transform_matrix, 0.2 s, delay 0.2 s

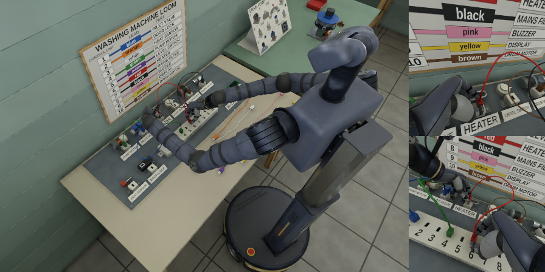R 542 237 72, -9 35 -93, 96 29 2, 5, tips 15 33 124, 15 61 125, 7 45 63, -10 43 56, -22 42 51. L 663 362 68, 20 -61 -77, -94 -33 1, 5, tips 15 -33 124, 15 -61 125, 7 -45 63, -10 -43 56, -22 -42 51. Base. Camera -254 678 1194, 48 -32 -81, -53 -85 3
right matrix: -0.280 0.956 -0.090 0.542 0.888 0.294 0.353 0.237 0.364 0.019 -0.931 0.072; gripper: 0.005; thumb: 0.015 0.033 0.124; index: 0.015 0.061 0.125; middle: 0.007 0.045 0.063; ring: -0.010 0.043 0.056; little: -0.022 0.042 0.051
left matrix: 0.259 -0.945 0.201 0.663 -0.724 -0.328 -0.607 0.362 0.639 0.012 -0.769 0.068; gripper: 0.005; thumb: 0.015 -0.033 0.124; index: 0.015 -0.061 0.125; middle: 0.007 -0.045 0.063; ring: -0.010 -0.043 0.056; little: -0.022 -0.042 0.051
base: 0.000 0.000 0.000

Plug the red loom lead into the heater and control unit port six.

right matrix: -0.280 0.956 -0.090 0.542 0.888 0.293 0.354 0.237 0.364 0.019 -0.931 0.071; gripper: 0.000; thumb: 0.016 0.040 0.122; index: 0.016 0.053 0.123
left matrix: 0.259 -0.945 0.202 0.663 -0.724 -0.328 -0.607 0.362 0.639 0.011 -0.769 0.068; gripper: 0.000; thumb: 0.015 -0.041 0.122; index: 0.016 -0.053 0.122; little: -0.021 -0.041 0.051
